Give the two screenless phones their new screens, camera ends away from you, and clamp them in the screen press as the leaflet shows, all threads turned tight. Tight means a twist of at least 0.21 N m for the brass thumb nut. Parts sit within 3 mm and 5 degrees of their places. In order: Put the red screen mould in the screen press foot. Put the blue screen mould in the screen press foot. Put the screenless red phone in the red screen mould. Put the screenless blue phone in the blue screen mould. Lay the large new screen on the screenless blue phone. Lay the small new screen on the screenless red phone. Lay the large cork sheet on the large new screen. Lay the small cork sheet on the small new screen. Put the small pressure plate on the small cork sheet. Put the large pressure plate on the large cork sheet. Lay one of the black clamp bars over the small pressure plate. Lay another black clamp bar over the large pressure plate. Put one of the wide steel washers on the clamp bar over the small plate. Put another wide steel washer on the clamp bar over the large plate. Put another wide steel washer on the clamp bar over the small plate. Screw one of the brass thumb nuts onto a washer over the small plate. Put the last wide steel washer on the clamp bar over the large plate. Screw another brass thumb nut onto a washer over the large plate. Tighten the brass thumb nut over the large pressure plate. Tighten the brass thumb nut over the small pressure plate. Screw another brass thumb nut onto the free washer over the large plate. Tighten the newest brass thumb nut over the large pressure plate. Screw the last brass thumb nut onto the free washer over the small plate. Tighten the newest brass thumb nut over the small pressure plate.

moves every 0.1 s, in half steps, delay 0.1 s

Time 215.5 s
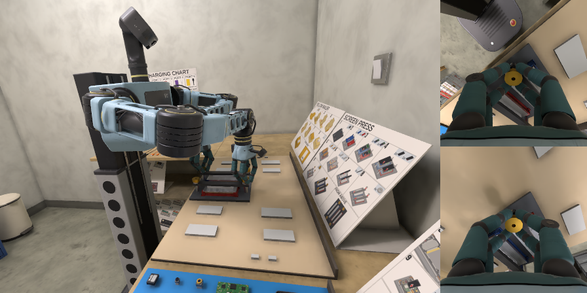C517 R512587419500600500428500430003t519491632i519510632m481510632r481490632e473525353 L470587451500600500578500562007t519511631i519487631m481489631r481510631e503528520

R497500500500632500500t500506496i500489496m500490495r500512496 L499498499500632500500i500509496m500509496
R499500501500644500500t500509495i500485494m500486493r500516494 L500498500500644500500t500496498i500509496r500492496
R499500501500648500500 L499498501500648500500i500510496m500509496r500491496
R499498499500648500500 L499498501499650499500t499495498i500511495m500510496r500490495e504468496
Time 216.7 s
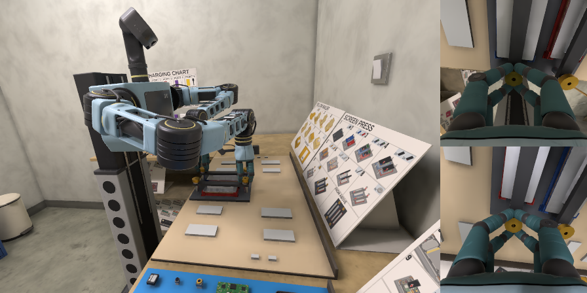C517 R512587419499600500509500600000t520495630i519507630m481508631r481493631e471531354 L470588451500600501480500402000t519508629i519492630m481492630r481508630e505515516

R497498500500648500500e497514503 L500498500500650500500
R497498500500648500500 L500498500499650499500
R497500500500648500500 L500498500499648499500e499474493
R497500500500648500500 L499498499500648500500
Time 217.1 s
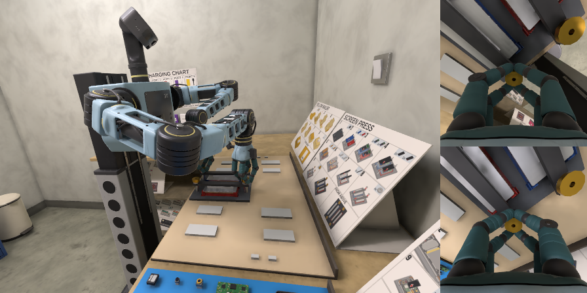C517 R512587419500600500583500556000t520495630i519507630m481508631r481493631e471534354 L470588451500600501411500454000t519508629i519492630m481493630r481508630e505511515

R497498500500648500500 L499498499500648500500
R497498500500648500500e496516504 L499498499500648500500
R497498500500648500500 L499498501500648500500
R497498500500648500500 L499498501500648500500
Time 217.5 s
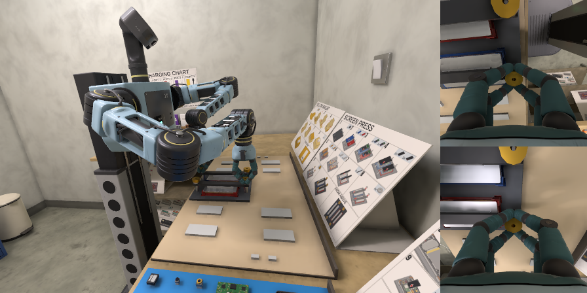C517 R512587419500600500596500472000t520495630i519507630m481508631r481493631e470538355 L470588451500600500408500539000t519508630i519492630m481493630r481508630e505507513

R497498500500648500500 L499498501500650500500
R499500501499648499500 L499498501500650500500
R499500501499648499500 L499498501500648500500
R499498501499640499500e493522510 L499498501500640500500e494478491
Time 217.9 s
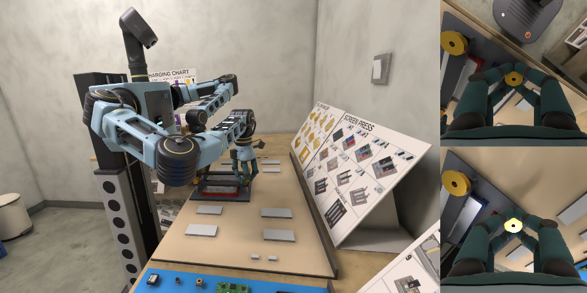C517 R512587419500600500529500404000t520495630i519507630m481508631r481493631e468543357 L470588451500600500483500598000t519508629i519492630m481493630r481508630e505504513

R499498501500600500500 L499498501501600499500
R499498501500554500500
hold
hold
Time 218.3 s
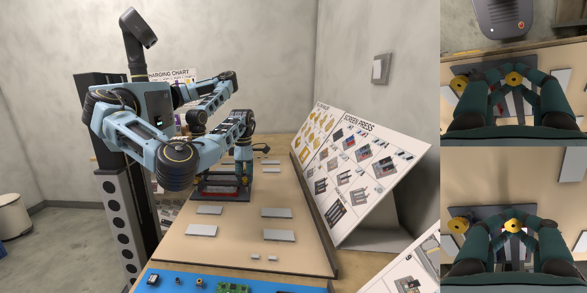C517 R512587419500600500476500403000t520495630i519507630m481508631r481493631e468545357 L470588451500600500535500594000t519508629i519492630m481493630r481508630e505502511

L499498501500500500500
hold
Rt499506497 Lt500496499i500507497m500506497r500493497
R499498501500496500500t499502498i500493497m500492496r500507496 L499498501500498500500t500499500i500502499m500502499r500497499
R499498501500490500500t499494500i500502499m500502499r500498499 L499498501500492500500t500501500i500499500m500499500r500501500
R499498501500474500500t499490501i500509501m500508500r500491500 L499498501500476500500t500503500i500497500m500497500r500503500
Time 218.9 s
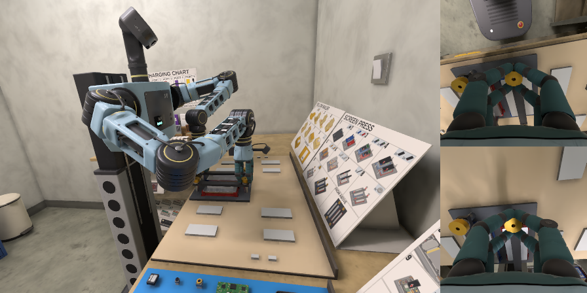C517 R512587419500600500474500403000t520495630i519507630m481508631r481493631e468545358 L470588451500600500536500593001t519508630i519491630m481492630r481508630e505502511

R499498501499454499500t499489501i500510500m500509500r500491500 L499498501500454500500t500505500i500496500m500496500r500505500
R497498500499418499500t499491501i500509501m500508500r500491501 L499500501500418500500r500504500
R499500499500386500500t499497500i500505500m500504500r500496500 L499500499500386500500
R499500499500366500500i500501500m500501500r500499500e509472489 L499500499500364500500t499500500
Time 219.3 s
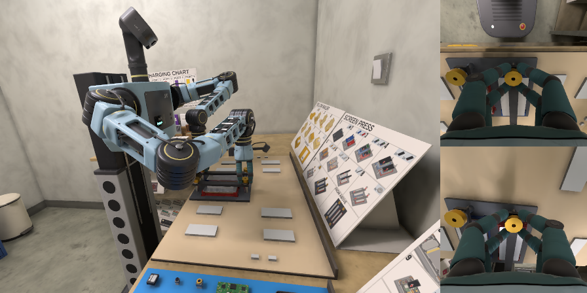C517 R512587419501600500499500400017t519483631i519516631m481516631r481484631e468544357 L470588451500600500513500599009t519513630i519488630m481488630r481512630e505502512

R500500500501358501500t500501500 L499498501499356499500t500499500
R499498501500356500500i500499500m500499500 L499498501499354499500
R497498500500354500500 L499500501499354499500
R497498500500354500500 L497500500500354500500
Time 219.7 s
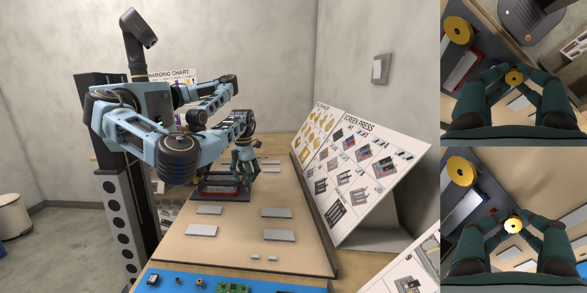C517 R512588419500600500572500431018t518483631i519517631m481517631r481483631e469539355 L470588451500600500436500577010t519513630i519487630m481488630r481513630e505506513

R499500499501354501500 L497500500500354500500e501516507
R499498501501354501500e507476496 L497500500500356500500i500499500m500499500
R499498501501354501500 L499500501500356500500t500501500m500498500r500501500
R499498501500354500500 L499498501500354500500
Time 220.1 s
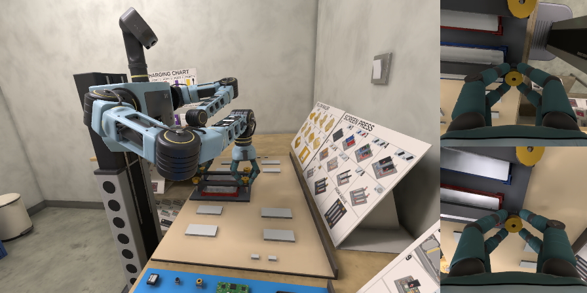C517 R512587419500600500598500521018t518483631i519517631m481517631r481483631e470535354 L470588451500600500400500490010t519513630i519486630m481487630r481513630e505510514

R499498501500354500500 L499498501500354500500
R497500500500354500500 L497500500500354500500
R497498500500356500500e506478497 L497500500500354500500t500501500i500499500m500499500r500501500
R499500499500356500500 L499500499499354499500
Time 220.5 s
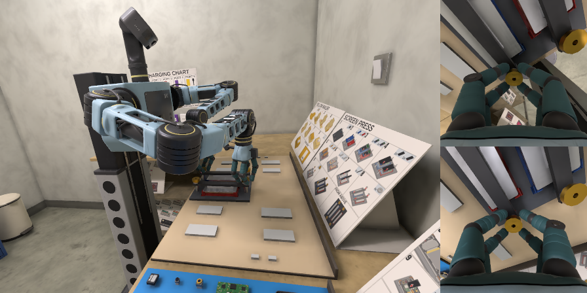C517 R512587419499600500556500583018t518483631i519517631m481517631r481483631e471533354 L470588451499600500435500424012t519514630i519486630m481486630r481514630e505513516

R500498500500354500500 L497500500501354499500i500499500e500518506
R499500501500354500500 L497500500501356499500t499501501m500499501r500502501
R499498501500354500500 L497500500500356500500t499502501i500499501m500499501
R497500500500354500500 L500500500500356500500
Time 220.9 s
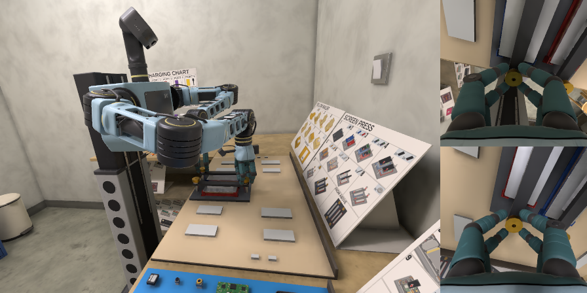C517 R512587419499600500473500596018t518483631i519517631m481517631r481483631e472530354 L470588451500600500516500401014t519515630i519485630m481485630r481515630e505517517

R497498500500354500500 L499500501500354500500m500499500
R499498501500354500500e504484499 L499498501500354500500i500499500e494522506
R499498501500354500500 L497498500500354500500
R497498500500354500500 L499498499500354500500
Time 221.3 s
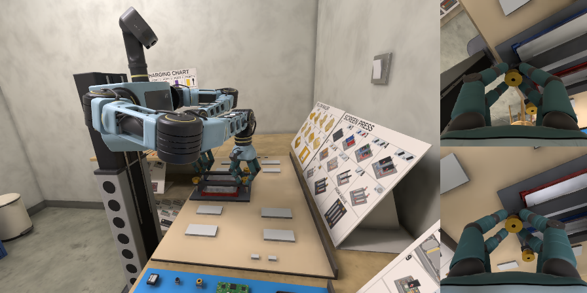C517 R512587419500600500409500542018t518483631i519517631m481517631r481483631e472528354 L470588451500600500585500448016t518516631i519484631m481484631r481516631e504521518

R497498500500356500500 L499500499500354500500
R497500500500356500500 L499500501500354500500e494526508
R499500501500362500500 L499500501500362500500
R499500501501402499500 L499500501500402500500
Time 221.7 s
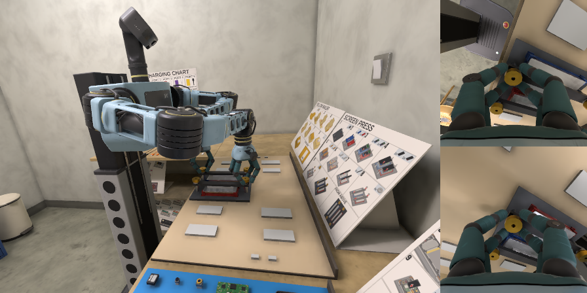C517 R512587419500600499409500458018t518483631i519517631m481517631r481483631e473525354 L470588451500600500595500531017t518516631i519483631m481483631r481516631e503526519

R499498499501448499500
hold
hold
L497500500500500500500
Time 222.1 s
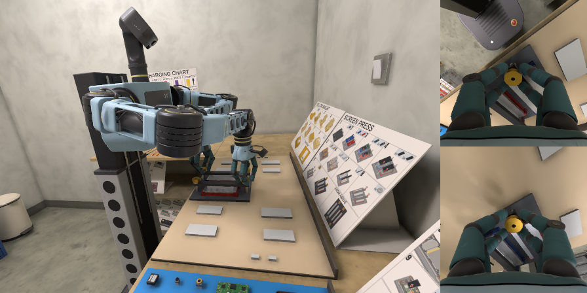C517 R512587419500600500436500424018t518483631i519517631m481517631r481483631e473525353 L470588451500600500573500568017t518516631i519483631m481483631r481516631e503528520

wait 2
R499500501500504500500t500505500i500496500m500496500r500504500 L499498501500504500500t500495500i500505500m500505500r500495500
R499500501500506500500 L499498501500506500500
R499500501500508500500t500505500i500496500m500496500r500504500 L500498500500508500500t500495500i500505500r500495500
R497498500500510500500t500505500i500496500m500496500r500504500e503494503 L499500499500510500500t500495500i500505500m500505500r500495500
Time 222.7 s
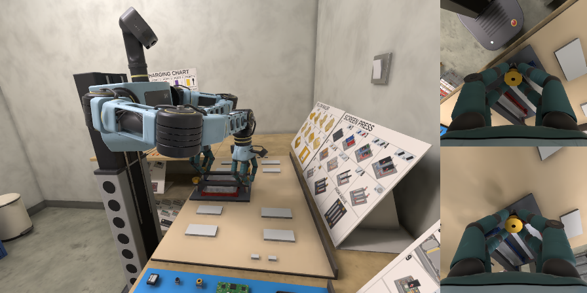C517 R512588419500600500434500425011t518487631i519514631m481514631r481486631e473525353 L470588451500600500575500567009t518512631i519487631m481487631r481512631e503528520

R497498500500512500500t500505500i500496500m500496500r500504500 L499500499500512500500t500495500i500505500m500505500r500495500
R497498500500522500500t500501500i500496500m500495500r500504500 L497500500501522499500t501500500i500506500m500505500r500495500
R497500500500560500500t500499500i500495500m500501500r500505500 L497500500501560499500t500501500i500507500m500499500r500495500
R497500500500602500500i500495500m500501500r500505500 L497500500500602500500t500497499i500504498m500502499r500498499
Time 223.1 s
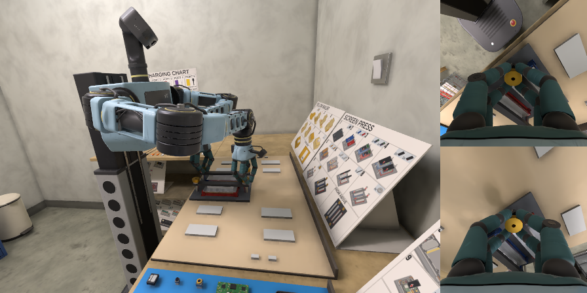C517 R512587419500600500429500430005t519490632i519511631m481511631r481489631e473524353 L470588451500600500579500561005t519510632i519489632m481490631r481509632e503528520

R499500501500634500500i500495500r500506500 L499500501500632500500t500493498i500508496m500507497r500493497e506472497
R499500501499644501500t500503499i500498499m500497499r500502499 L499500501500644500500t500490496i500512493m500512495r500488494
R499500501499648501500t500506498i500493497m500492498r500507497e500510503 L499500501499648499500t500490496i500515493m500513494r500486493
R497500500500648500500t500509496i500488494m500487495r500511494 L499500501500648500500m500513494
